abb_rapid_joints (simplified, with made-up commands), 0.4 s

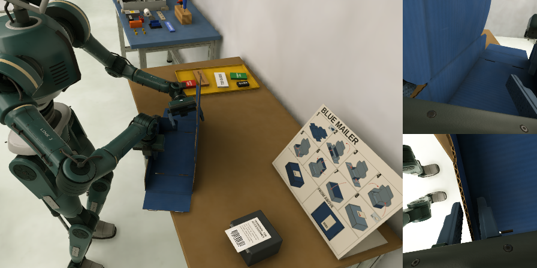R joints 60 36 -85 104 -110 70 -23, 400 -69 885, -1 26 -97, 100 1 0, 21. L joints 22 29 -31 75 -55 51 -103, 526 94 935, 34 -94 -9, -93 -33 -14, 110. Torso joints 479. Base. Camera 601 -931 1763, -1 75 -66, 100 6 4
T_ROB_R: MoveAbsJ [60.4,35.7,-84.9,104.4,-110.2,70.3,-22.7], v10, fine, tool0;
T_ROB_R: g_MoveTo 21.5;
T_ROB_L: MoveAbsJ [22.5,28.9,-31.2,74.6,-55.1,51.4,-102.9], v10, fine, tool0;
T_ROB_L: g_MoveTo 109.8;
Set_torso [478.7];
Set_base [0.0,0.0,0.0];

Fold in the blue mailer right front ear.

T_ROB_R: MoveAbsJ [67.0,37.9,-83.1,109.7,-104.4,76.1,-20.3], v150, fine, tool0;
T_ROB_R: g_MoveTo 21.6;
T_ROB_L: MoveAbsJ [21.4,27.5,-30.2,72.5,-54.8,52.3,-107.8], v40, fine, tool0;
T_ROB_L: g_MoveTo 110.0;
Set_torso [476.4];
Set_base [0.1,0.0,0.0];
